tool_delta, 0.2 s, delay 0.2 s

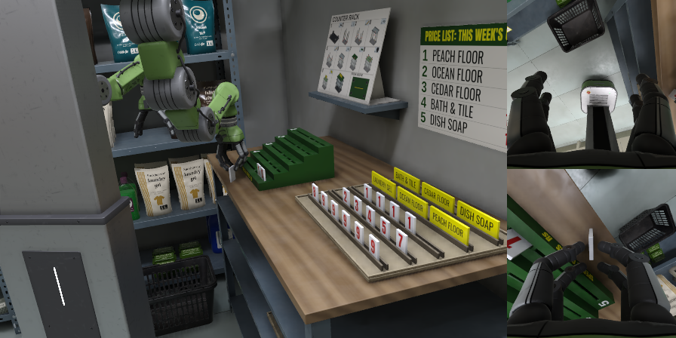R -114 451 1447, 0 100 0, -92 0 39, 17, tips 19 -17 146, 18 17 147, -18 17 147, -18 -16 146. L -411 336 1594, 0 100 0, 98 0 -19, 126, tips 18 74 147, 18 -74 147, -18 -74 147, -18 74 147. Base. Camera 503, -3 31 95, 100 9 0

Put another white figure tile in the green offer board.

R500500500500500500487t500506500i500492500m500492500r500506500 L500500500500500500500 B500500500
